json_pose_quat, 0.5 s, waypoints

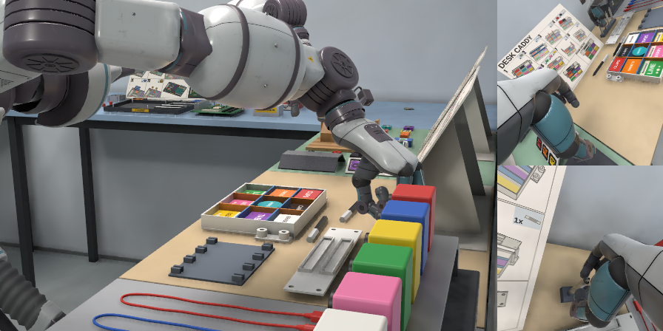R 899 -112 63, 2 -1 -100, 86 -51 3, 11, tips 24 36 133, 26 81 135, 8 54 93. L 634 391 153, 0 0 -100, -81 59 0, 50, tips 21 -10 153, 21 -106 155, 9 -54 93. Base. Camera 1042 -1148 406, -33 91 -23, 94 34 -2
{"right": {"position": [0.899, -0.112, 0.063], "rotation": [0.012, 0.868, 0.497, 0.007], "gripper": 0.011, "thumb": [0.024, 0.036, 0.133], "index": [0.026, 0.081, 0.135], "middle": [0.008, 0.054, 0.093]}, "left": {"position": [0.634, 0.391, 0.153], "rotation": [0.002, -0.455, 0.891, -0.001], "gripper": 0.050, "thumb": [0.021, -0.010, 0.153], "index": [0.021, -0.106, 0.155], "middle": [0.009, -0.054, 0.093]}, "base": [0.000, 0.000, 0.000]}

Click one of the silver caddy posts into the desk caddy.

{"right": {"position": [0.899, -0.112, 0.064], "rotation": [0.016, 0.870, 0.493, 0.006], "gripper": 0.004, "thumb": [0.024, 0.040, 0.133], "index": [0.027, 0.075, 0.135]}, "left": {"position": [0.634, 0.391, 0.154], "thumb": [0.022, -0.009, 0.153]}}
